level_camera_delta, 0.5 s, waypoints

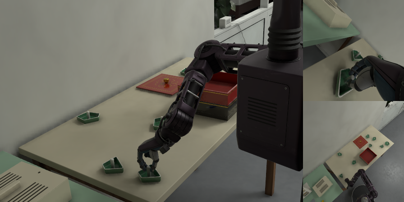R -57 637 950, -5 100 2, -87 -5 48, 9, tips 13 28 104, 20 50 105, 5 50 105, -8 33 55, -18 32 50. Base. Camera 673, -3 40 92, 100 8 0

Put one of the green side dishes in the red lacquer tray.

R500492500500500500491t500508498i499495499m500495499r500500497l501500498 B500500500
